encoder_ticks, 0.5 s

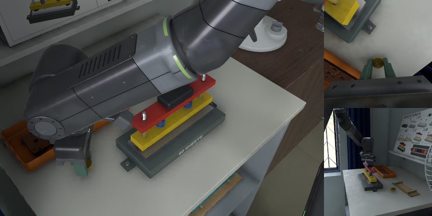R joints -31 49 74 0 57 0, 583 236 23, 0 0 -100, -51 86 0, 27. Torso joints 427. Camera 273 478 576, 34 -59 -73, -85 -53 3
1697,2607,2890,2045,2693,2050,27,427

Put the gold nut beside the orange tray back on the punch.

1708,2520,2905,2047,2765,1502,0,427
